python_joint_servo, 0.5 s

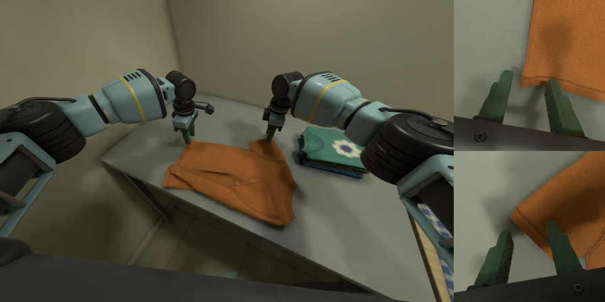R joints 117 9 -93 43 93 -83 -50, 679 -117 835, 1 6 -100, -99 11 -1, 38. L joints 116 26 -90 68 85 -88 -54, 632 199 838, 1 5 -100, -99 11 0, 37. Torso joints 357. Base. Head 6 49. Camera 209 8 1256, 66 7 -75, 10 -99 0
right.servo_j([2.046, 0.160, -1.619, 0.752, 1.615, -1.446, -0.868])
right.gripper.move(0.038)
left.servo_j([2.027, 0.458, -1.570, 1.195, 1.475, -1.542, -0.944])
left.gripper.move(0.037)
torso.move(0.357)
base.move(0.000, 0.000, 0.000)
head.move(0.100, 0.851)

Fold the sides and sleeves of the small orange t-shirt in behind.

right.servo_j([2.011, 0.134, -1.617, 0.690, 1.603, -1.427, -0.903])
left.servo_j([1.994, 0.448, -1.573, 1.173, 1.465, -1.522, -0.954])
